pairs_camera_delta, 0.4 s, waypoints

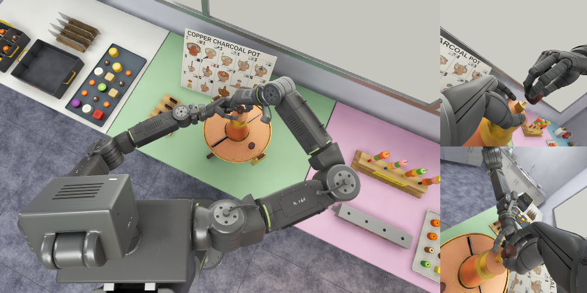R 71 -131 911, 0 26 96, -94 -34 10, 19, tips 12 22 104, 20 54 105, 5 53 106, -9 36 47, -18 35 43. L 63 -124 955, 90 42 -7, -43 87 -23, 18, tips 13 -18 104, 13 -61 105, 5 -37 62, -8 -34 56, -18 -33 50. Base. Camera 1228, 0 -26 -96

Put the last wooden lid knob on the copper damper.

R: position x=-1 y=+0 z=-1 grip=-15 thumb thumb_x=+1 thumb_y=+12 thumb_z=-3 index index_x=-1 index_y=-6 index_z=-2 middle middle_x=+0 middle_y=-5 middle_z=-2 ring ring_x=+0 ring_y=+0 ring_z=+0 little little_x=+0 little_y=+0 little_z=+0 | L: position x=-1 y=+3 z=+12 rotation rx=+0.0 ry=-0.1 rz=+0.0 grip=+1 thumb thumb_x=+0 thumb_y=+1 thumb_z=+0 index index_x=+0 index_y=+0 index_z=+0 middle middle_x=+0 middle_y=+0 middle_z=+0 ring ring_x=+0 ring_y=+0 ring_z=+0 little little_x=+0 little_y=+0 little_z=+0 | base forward=+0 left=+0 turn_left=+0.0
